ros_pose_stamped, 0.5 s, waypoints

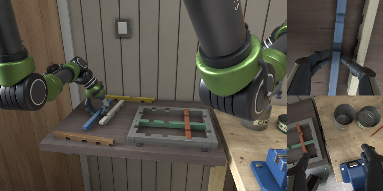R 663 -185 213, 29 14 -95, 41 -91 -1, 126, tips 0 -75 146, 12 74 147, -12 74 147. L 442 401 21, 15 15 -98, 50 -86 -5, 27, tips 0 22 145, 12 -22 146, -12 -22 146. Base. Camera -79 -365 464, 69 63 -37, 67 -74 -1
right_pose: {position: {x: 0.6635, y: -0.1854, z: 0.2127}, orientation: {x: -0.965, y: -0.205, z: -0.156, w: 0.038}}
right_gripper: {position: 0.1261}
right_thumb: {thumb_x: 0.0000, thumb_y: -0.0748, thumb_z: 0.1456}
right_index: {index_x: 0.0115, index_y: 0.0736, index_z: 0.1467}
right_middle: {middle_x: -0.0115, middle_y: 0.0736, middle_z: 0.1467}
left_pose: {position: {x: 0.4417, y: 0.4008, z: 0.0208}, orientation: {x: -0.960, y: -0.257, z: -0.093, w: 0.053}}
left_gripper: {position: 0.0266}
left_thumb: {thumb_x: 0.0000, thumb_y: 0.0218, thumb_z: 0.1445}
left_index: {index_x: 0.0115, index_y: -0.0223, index_z: 0.1462}
left_middle: {middle_x: -0.0115, middle_y: -0.0216, middle_z: 0.1459}
base: {forward: 0.0000, left: 0.0000, turn_left: 0.000}

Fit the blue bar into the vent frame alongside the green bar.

right_pose: {position: {x: 0.6639, y: -0.1854, z: 0.2125}, orientation: {x: -0.965, y: -0.205, z: -0.156, w: 0.038}}
left_pose: {position: {x: 0.4416, y: 0.4005, z: 0.0175}, orientation: {x: -0.960, y: -0.257, z: -0.093, w: 0.053}}
left_gripper: {position: 0.0185}
left_thumb: {thumb_x: 0.0000, thumb_y: 0.0172, thumb_z: 0.1449}
left_index: {index_x: 0.0115, index_y: -0.0178, index_z: 0.1464}
left_middle: {middle_x: -0.0115, middle_y: -0.0175, middle_z: 0.1462}
